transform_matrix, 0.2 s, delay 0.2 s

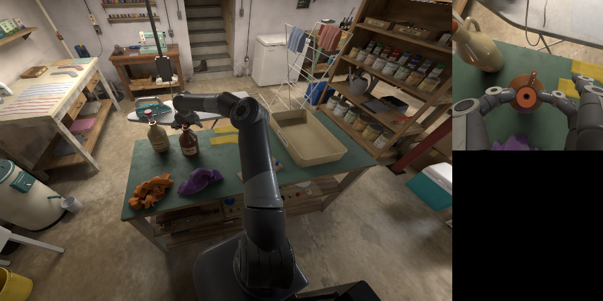R 879 22 236, 49 0 -87, 2 -100 1, 36, tips 0 -32 157, 30 94 177, 0 27 160, -30 94 177. Camera 13 124 899, 63 -28 -73, -40 -92 0
matrix: 0.869 0.022 0.494 0.879 0.023 -1.000 0.004 0.022 0.493 0.007 -0.870 0.236; gripper: 0.036; thumb: 0.000 -0.032 0.157; index: 0.030 0.094 0.177; middle: 0.000 0.027 0.160; ring: -0.030 0.094 0.177

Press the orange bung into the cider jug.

matrix: 0.869 0.022 0.493 0.879 0.023 -1.000 0.005 0.021 0.493 0.007 -0.870 0.250; thumb: 0.000 -0.031 0.158; index: 0.030 0.120 0.161; middle: 0.000 0.028 0.160; ring: -0.030 0.120 0.161
